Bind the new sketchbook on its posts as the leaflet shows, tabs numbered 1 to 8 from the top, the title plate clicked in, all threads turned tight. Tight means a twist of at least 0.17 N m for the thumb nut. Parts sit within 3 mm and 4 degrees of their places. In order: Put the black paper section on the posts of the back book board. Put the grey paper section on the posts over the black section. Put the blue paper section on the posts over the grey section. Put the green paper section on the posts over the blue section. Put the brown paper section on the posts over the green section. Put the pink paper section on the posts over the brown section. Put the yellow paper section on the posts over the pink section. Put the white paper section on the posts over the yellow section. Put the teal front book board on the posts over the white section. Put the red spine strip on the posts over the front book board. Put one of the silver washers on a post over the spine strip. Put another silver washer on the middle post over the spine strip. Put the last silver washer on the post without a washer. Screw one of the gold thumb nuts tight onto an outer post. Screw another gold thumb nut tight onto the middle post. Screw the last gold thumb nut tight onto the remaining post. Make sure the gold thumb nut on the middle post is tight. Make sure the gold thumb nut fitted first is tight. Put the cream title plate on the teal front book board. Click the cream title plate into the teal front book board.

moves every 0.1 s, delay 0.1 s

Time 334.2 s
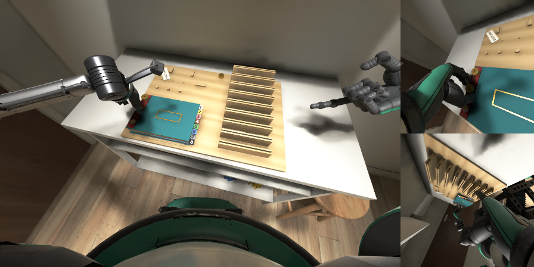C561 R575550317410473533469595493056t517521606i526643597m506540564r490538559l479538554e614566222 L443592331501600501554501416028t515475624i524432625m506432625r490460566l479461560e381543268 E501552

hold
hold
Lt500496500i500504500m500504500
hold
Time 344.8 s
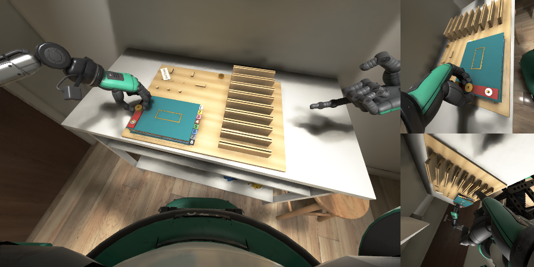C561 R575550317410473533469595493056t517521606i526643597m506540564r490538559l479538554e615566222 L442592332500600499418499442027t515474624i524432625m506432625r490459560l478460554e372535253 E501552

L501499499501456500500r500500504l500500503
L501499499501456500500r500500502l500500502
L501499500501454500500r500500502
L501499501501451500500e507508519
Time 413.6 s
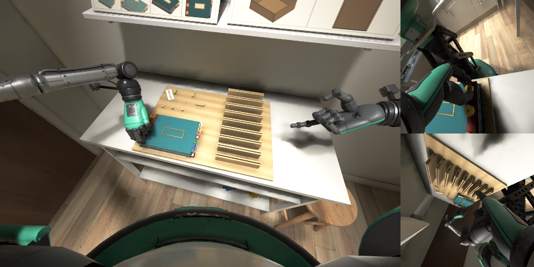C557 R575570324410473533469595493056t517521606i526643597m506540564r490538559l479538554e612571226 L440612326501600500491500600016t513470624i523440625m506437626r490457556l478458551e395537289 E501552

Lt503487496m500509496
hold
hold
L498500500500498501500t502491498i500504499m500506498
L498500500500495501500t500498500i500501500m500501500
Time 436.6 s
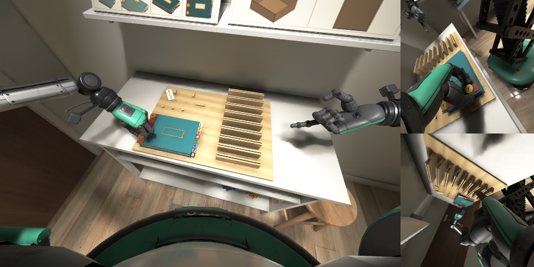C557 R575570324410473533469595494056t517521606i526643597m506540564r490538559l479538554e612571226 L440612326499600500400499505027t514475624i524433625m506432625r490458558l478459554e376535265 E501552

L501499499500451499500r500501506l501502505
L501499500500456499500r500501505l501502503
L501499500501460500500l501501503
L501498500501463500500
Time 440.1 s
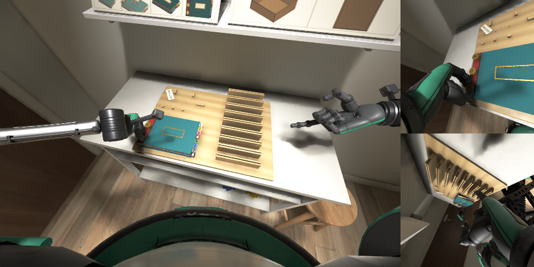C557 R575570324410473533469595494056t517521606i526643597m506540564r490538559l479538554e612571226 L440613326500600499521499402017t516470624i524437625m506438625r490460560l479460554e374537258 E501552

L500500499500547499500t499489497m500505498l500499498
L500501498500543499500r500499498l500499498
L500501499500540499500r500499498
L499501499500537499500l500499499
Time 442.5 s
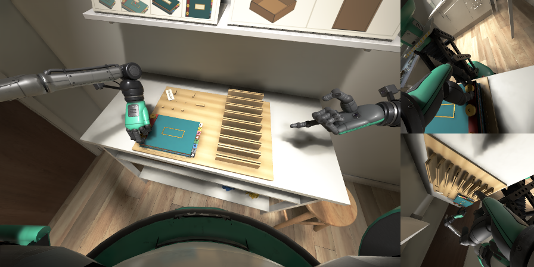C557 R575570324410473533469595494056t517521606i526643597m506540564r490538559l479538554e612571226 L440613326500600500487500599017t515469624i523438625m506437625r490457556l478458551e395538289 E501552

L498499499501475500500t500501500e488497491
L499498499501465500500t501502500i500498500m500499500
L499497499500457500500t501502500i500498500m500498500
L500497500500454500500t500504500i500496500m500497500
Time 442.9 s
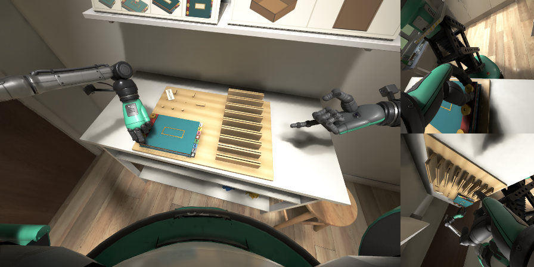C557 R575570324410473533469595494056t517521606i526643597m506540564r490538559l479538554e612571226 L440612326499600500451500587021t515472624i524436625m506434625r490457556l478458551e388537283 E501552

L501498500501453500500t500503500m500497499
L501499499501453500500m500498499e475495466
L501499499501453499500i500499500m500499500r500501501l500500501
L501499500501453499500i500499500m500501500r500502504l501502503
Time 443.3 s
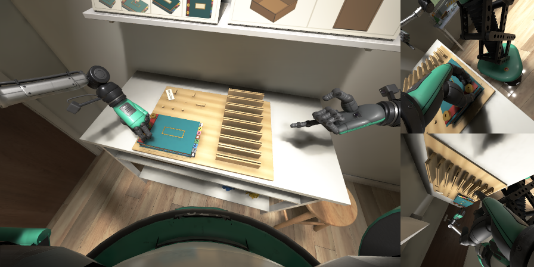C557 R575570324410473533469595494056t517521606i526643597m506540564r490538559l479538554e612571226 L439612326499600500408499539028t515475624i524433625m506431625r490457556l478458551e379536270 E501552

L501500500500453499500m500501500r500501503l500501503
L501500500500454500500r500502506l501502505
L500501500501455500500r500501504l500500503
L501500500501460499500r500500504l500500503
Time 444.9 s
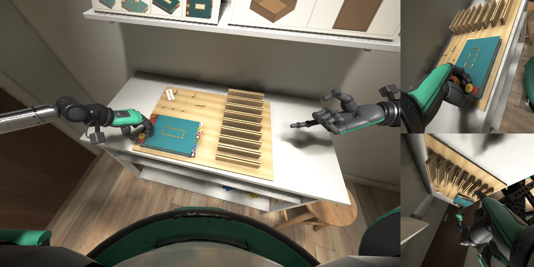C557 R575570324410473533469595494056t517521606i526643597m506540564r490538559l479538554e612571226 L440613326500600500421500439028t515475624i524432625m506432625r490459566l479461560e371534252 E501552

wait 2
Lt500495500i500505500m500504500
hold
Lt500495500i500505500m500504500
Lt500496500i500505500m500504500
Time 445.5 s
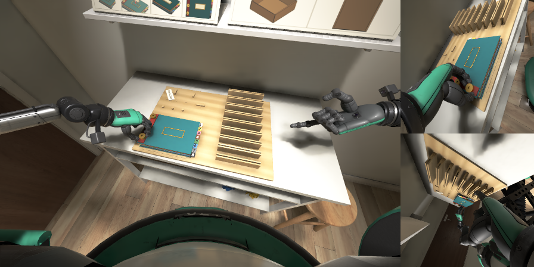C557 R575570324410473533469595494056t517521606i526643597m506540564r490538559l479538554e612571226 L440613326500600500421500439020t515471625i524436626m506435625r490459566l479461560e371534252 E501552

Lt500501500i500501500m500504500
Lt501492498i499504499m500503499l500500499
Lt502477492i498511496m500509496r500500497l501499498
Lt503471489i498514495m500511494l501500497
L500500500499506500500r500500497l501500497
L500500500499517500500i498514495m499512495r500500497e503498511
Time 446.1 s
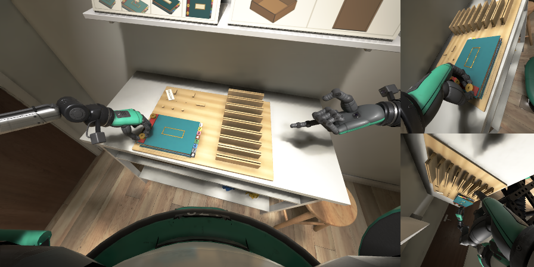C557 R575570324410473533469595494056t517521606i526643597m506540564r490538559l479538554e612571226 L440613326500600500420500440016t516468624i524438625m506437625r490459564l479461557e371534252 E501552

L501499500500520500500i497514495l501500497
L501499500500515500500r500500497
L501499499500515500500
L500500499500521500500t501473489r499500497l500500498
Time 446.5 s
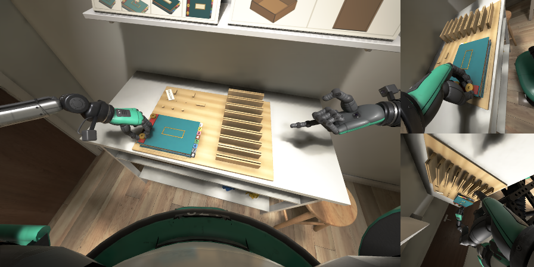C557 R575570324410473533469595494056t517521606i526643597m506540564r490538559l479538554e612571226 L440613326500600500408500460015t516468624i524438625m505438625r491460560l480461554e373534256 E501552

L500500500500521500500
L500499500500512500500
Lt501472488i498516494m501512494r500499498l500499499
Lt501468486i497517493m500514493
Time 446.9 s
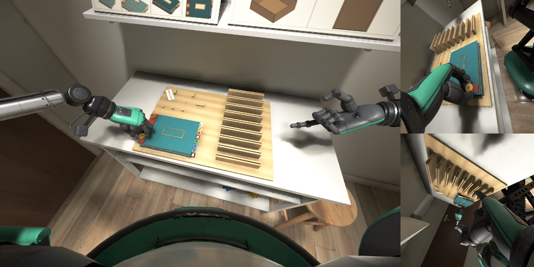C557 R575570324410473533469595493056t517521606i526643597m506540564r490538559l479538554e612571226 L440613326500600500402500482015t516468624i524438625m505438625r490460558l479461553e374534260 E501552

Lt502465483i497519492m500516492l500499499
Lt502464482i497520492r500499499l500499499
hold
Li496519492m500517492r500498499l500499500
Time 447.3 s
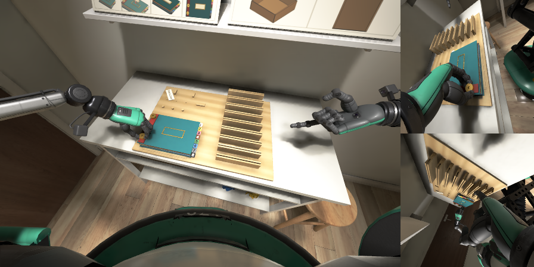C557 R575570324410473533469595494056t517521606i526643597m506540564r490538559l479538554e612571226 L440613326500600500402500482014t516467624i526439625m506438624r490459556l478459551e374534260 E501552

L501499499
hold
hold
L500499499500510500500
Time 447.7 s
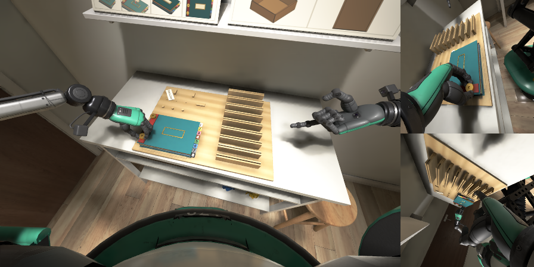C557 R575570324410473533469595493056t517521606i526643597m506540564r490538559l479538554e612571226 L440613326500600500402500481014t515468624i526439625m508438625r490457556l478459551e374534260 E501552

L500499499500519500500
L500499500500524500500
L500499500499522500500
L500499500499514500500
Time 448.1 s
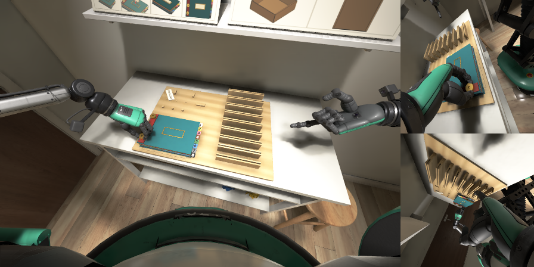C557 R575570324410473533469595493056t517521606i526643597m506540564r490538559l479538554e612571226 L440613326500600500400500503014t515467624i526439625m508438625r490457556l478459551e376535264 E501552

L500499499500506500500
hold
hold
Lt502472488i496515495m498513494
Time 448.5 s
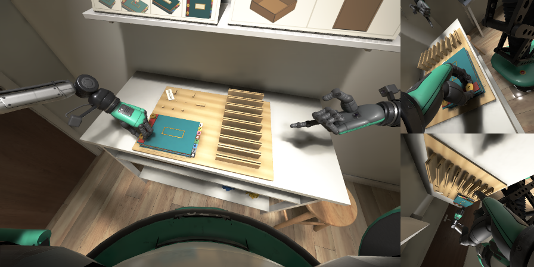C557 R575570324410473533469595494056t517521606i526643597m506540564r490538559l479538554e612571226 L440613327500600500401500516015t517468624i526438625m507438625r490457556l478459551e377536267 E501552

Lt500490497i498505498m499505498
Lt500501500i500499500m501500500
Lt500501500m501499500
Lt500501500i500499500m501498500
Lt500501500i500498500m500498500
Lt500505500i500495500m500495500r500501501l500501501
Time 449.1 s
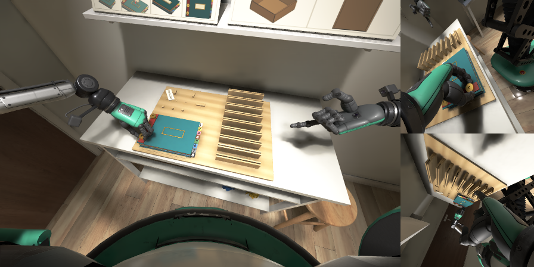C557 R575570324410473533469595494056t517521606i526643597m506540564r490538559l479538554e612571226 L440613326500600500401500516021t517471624i526436625m508434625r490457556l478459551e377536267 E501552

Lt499505500i499496500m499495500r500501502l500501504
Lm499497500r500502506l500501503
Lt499501500i498499500m499501500r500501504l501501506
hold
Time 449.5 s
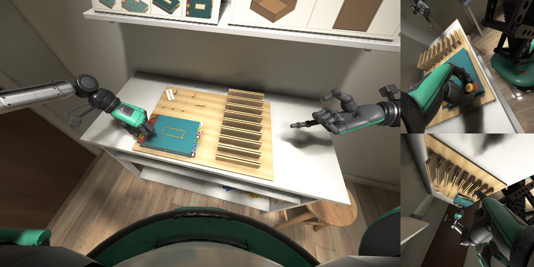C557 R575570324410473533469595494056t517521606i526643597m506540564r490538559l479538554e612571226 L440613326500600500401500516029t516475624i525432625m507430625r490459561l478460555e377536267 E501552

L500500500r500502503l501501504
Lr500502503
Lr500501503
hold
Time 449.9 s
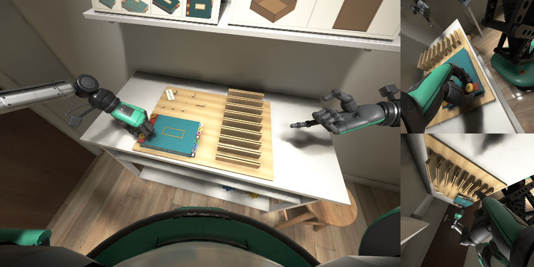C557 R575570324410473533469595494056t517521606i526643597m506540564r490538559l479538554e612571226 L440613327500600500401500516029t515475624i524432625m507432625r490461565l479461559e377536267 E501552

Lr500499501
Lr500499501
hold
hold
hold
L501500499
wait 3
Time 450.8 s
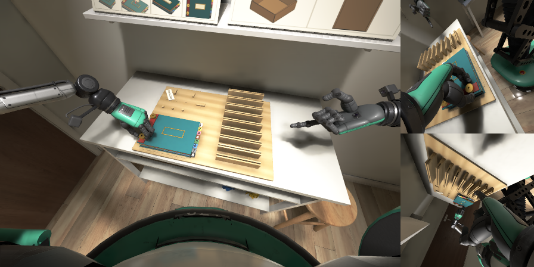C557 R575570324410473533469595494056t517521606i526643597m506540564r490538559l479538554e612571226 L440613326500600500401500516029t515475624i524432625m507432625r491460565l479461559e377536267 E501552

Lt500495500i500505500m500505500
hold
Lt500495500i500506500m500505500
Lt500496500i500506500m500505500
Lt499501500i500506500m500501500
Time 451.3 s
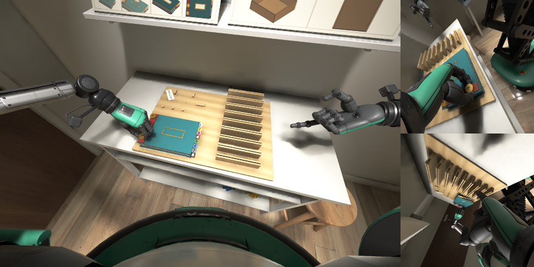C557 R575570324410473533469595494056t517521606i526643597m506540564r490538559l479538554e612571226 L440613326500600500401500516019t516471625i524437626m507437626r491460565l479461559e377536267 E501552

Lt501487496i499506498m499507497r500500499l500500499
Lt503472489i498512495m499513494r500500497l500500498
Lt504466485i497515493m499516492l501500497
L500499500500506500500t502474490i498512495m499513494r500500497
L500499500500516500500t502473490i497513495m499514494r500500497l501499497e508498515
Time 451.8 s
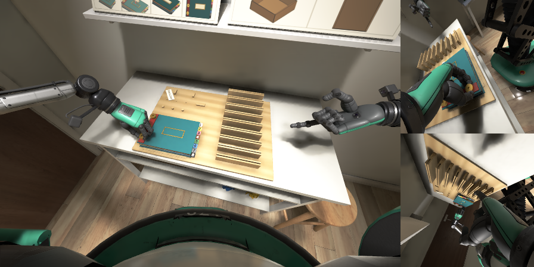C557 R575570324410473533469595494056t517521606i526643597m506540564r490538559l479538554e612571226 L440613326500600500401500517015t516468624i524439625m506438625r491460563l479461557e378536267 E501552

L500499500500520500500t502473489i497514495m499515493
L500499501500515500500t501472489r499500497l500500498
L500499500500515500500t500468486i498517494m500515493l500500498
L499499500500521500500t500465483i497519492m500516492r500499497l500500498
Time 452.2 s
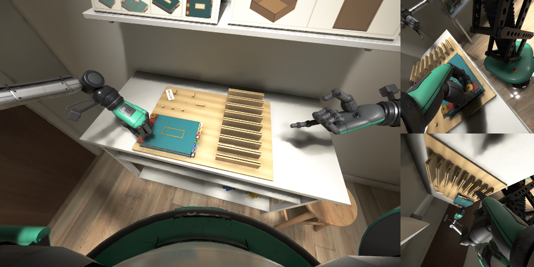C557 R575570324410473533469595493056t517521606i526643597m506540564r490538559l479538554e612571226 L440613326500600500408500539015t519468624i523438625m505439625r490460559l479460554e381536273 E501552

L500499500500521500500t499464483i497520492m500517492r500499498l500499498
L500499500500512501500t497465483i496521491
Lr499499499l500499499
Lt495465483l500499499
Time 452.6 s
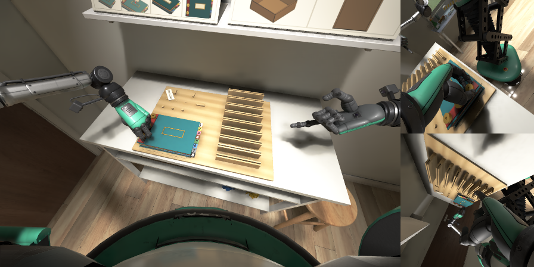C557 R575570324410473533469595493056t517521606i526643597m506540564r490538559l479538554e612571225 L440613326499600500419499559013t521467624i522438626m504441625r490459557l479459552e383537277 E501552

hold
Lt494465483r500498499l500499499
hold
Lt493465483
hold
Lt492465483
hold
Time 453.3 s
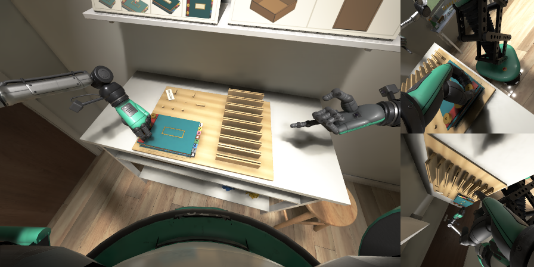C557 R575570324410473533469595494056t517521606i526643597m506540564r490538559l479538554e612571226 L440613326499600500419499559013t521467624i521438626m504440625r490457556l478458551e384537277 E501552

Lt491465483
L500499500500506500500
L500499500500515500500t490465482
L500500501500521500500
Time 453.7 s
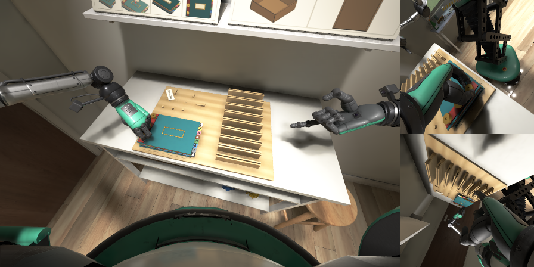C557 R575570324410473533469595494056t517521606i526643597m506540564r490538559l479538554e612571226 L440613326499600500422499563014t519467624i521438626m504440625r490457556l478458551e385537279 E501552

L500500501500523500500
L500499500500519500500t490466482m502517491e511498513
hold
hold
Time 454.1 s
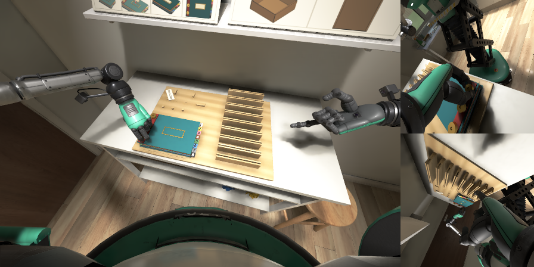C557 R575570324410473533469595494056t517521606i526643597m506540564r490538559l479538554e612571226 L440613326500600500442500582015t518468624i521438625m506439625r490457556l478458551e389537283 E501552

L500499500500501500500t491464482i500520492m498516492
hold
Lt495481493i499509496m500509496
L502499501t502501500i497496501m502502499
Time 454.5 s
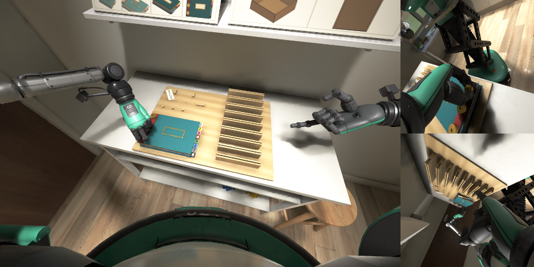C557 R575570324410473533469595494056t517521606i526643597m506540564r490538559l479538554e612571226 L440613326500600500443500582012t514468624i525445624m504437626r490457556l478458551e389537283 E501552

Lt502502500i497494501m502501499
Lt501503500i498495501m501500499
Lt500502500i499497500
Lt499502500i499498500m501498500
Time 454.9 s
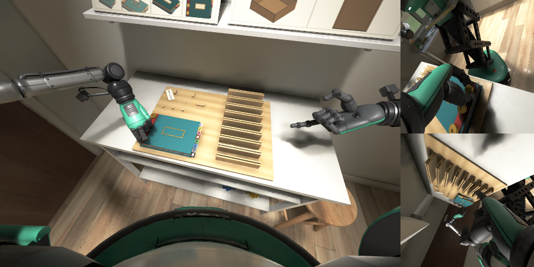C557 R575570324410473533469595494056t517521606i526643597m506540564r490538559l479538554e612571226 L440613326500600500443500582020t517472624i522437625m507436625r490457556l478458551e389537283 E501552

Lt499505500i500494500m500495500r500502504l500502503
Lt498503500i501494500r500501504l500501503
Li502497500m499498500r500502507l501502506
Ll501500503
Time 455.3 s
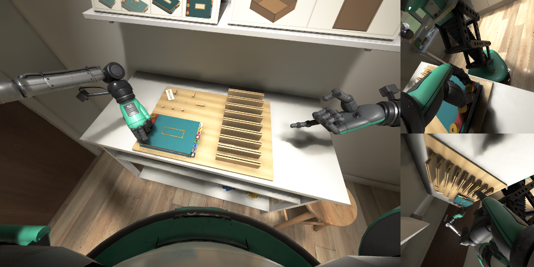C557 R575570324410473533469595494056t517521606i526643597m506540564r490538559l479538554e612571226 L440613326500600500443500582029t516475624i522431625m507431625r490458559l478459554e389537283 E501552

Li501501500r500500503l500500503
Lt500499500r500500502l500500502
Lr500500502
hold
Lr500500501l501500501
